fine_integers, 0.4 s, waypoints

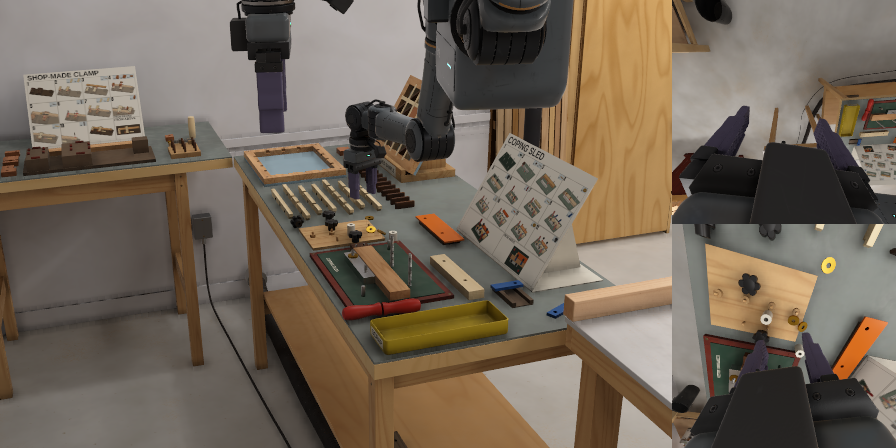R 203 -665 130, 0 0 -100, -77 -64 0, 50. L 371 466 632, 0 0 -100, 0 -100 0, 94. Base. Camera 314 1497 883, -2 -93 -36, -100 3 -2
20283,-66492,12953,28450,-13298,-58,5040,37080,46600,63210,31413,5,2,9400,0,0,0

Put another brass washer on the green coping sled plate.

18735,-74726,15200,24856,-19196,-21,5040,37081,46591,63204,31419,10,-4,9400,-13,-5,-1
